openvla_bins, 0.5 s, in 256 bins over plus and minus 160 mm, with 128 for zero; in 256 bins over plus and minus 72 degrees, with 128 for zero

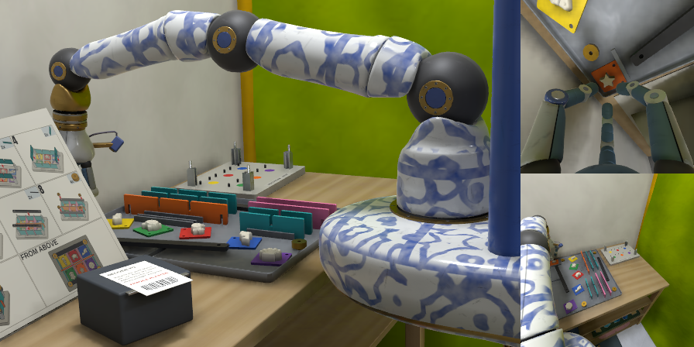R -344 64 1554, -7 97 24, 3 24 -97, 32, tips 0 -24 147, 21 12 147, -21 12 147. Base. Camera 1286, -4 -97 -24

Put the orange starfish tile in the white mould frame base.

124 133 129 128 128 128 57 128 128 128 128 128 128 128 128 128 128 128 128
